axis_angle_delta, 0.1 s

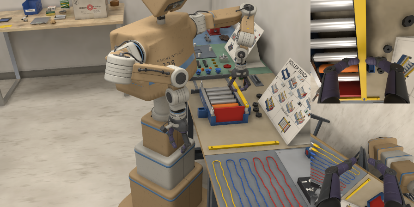R 342 -327 186, 0 0 -100, -98 18 0, 27, tips 0 -22 146, 0 21 147. L 252 359 99, -2 1 -100, 73 68 0, 12, tips 0 15 129, 0 -14 130. Base. Camera 964 -1164 995, -57 65 -50, 77 63 -5

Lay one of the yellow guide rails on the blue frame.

right position: 0.0 0.0 0.0; gripper: 2.7; thumb: 0.0 0.0 0.0
left position: -0.1 -0.1 -0.1; gripper: 0.0; thumb: 0.0 -1.6 -1.2; index: 0.0 2.2 -1.3
base: 0.0 0.0 0.0
